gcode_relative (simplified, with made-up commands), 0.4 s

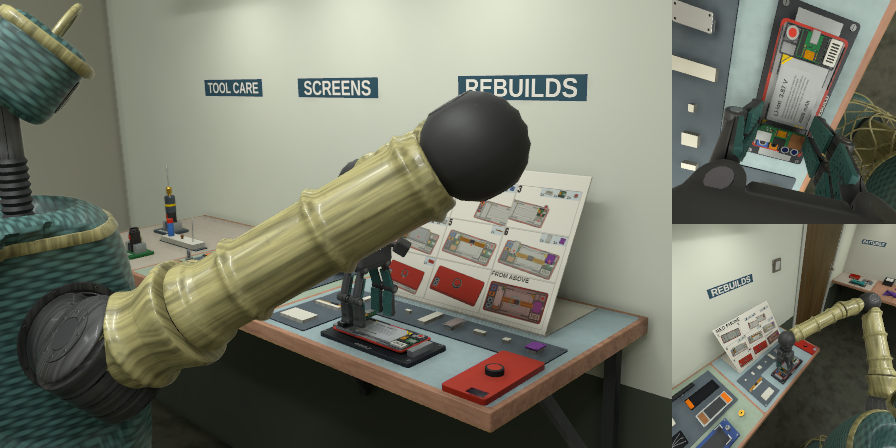R 575 -146 52, 1 0 -100, -100 -7 -1, 62. Camera -222 -1063 494, 61 76 -23, 77 -63 -4

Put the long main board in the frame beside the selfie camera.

G91 G1 X-2.3 Y0.0 Z-2.4 A0.0 B0.0 C0.0 S58.2
